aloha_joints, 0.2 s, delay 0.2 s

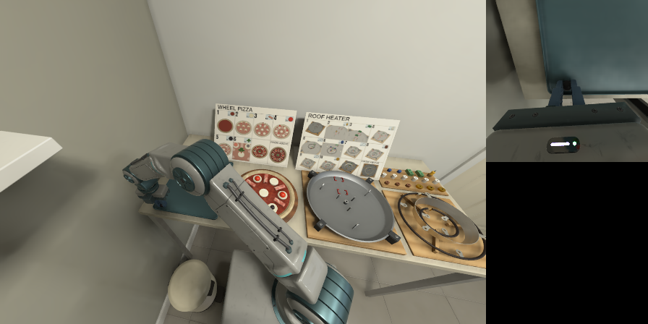R joints -59 52 12 75 -11 55 71, 316 569 20, 0 -1 -100, 4 -100 1, 15. Torso joints 541. Base. Head 8 46. Camera 3 161 673, 68 9 -72, 13 -99 0
[-1.031, 0.905, 0.202, 1.306, -0.196, 0.959, 1.235, 0.14, 0.541, 0.000, 0.000, 0.000, 0.133, 0.810]

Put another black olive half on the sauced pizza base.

[-1.010, 0.826, 0.209, 1.335, -0.183, 1.007, 1.216, 0.13, 0.541, 0.000, 0.000, 0.000, 0.134, 0.809]
